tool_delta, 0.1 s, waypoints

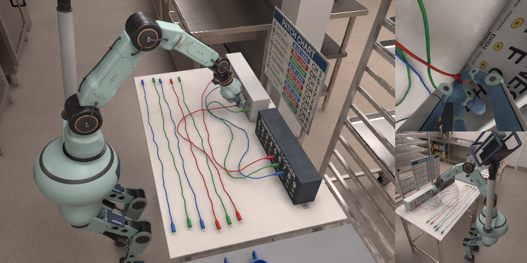R 186 979 1224, 41 90 12, 87 -43 24, 17, tips 0 28 100, 11 1 142, -11 0 142. Base. Camera 1037, 0 68 73, 100 0 0

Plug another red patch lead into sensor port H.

R499506502499500499486t500500500i484497491m516499491 B500500500
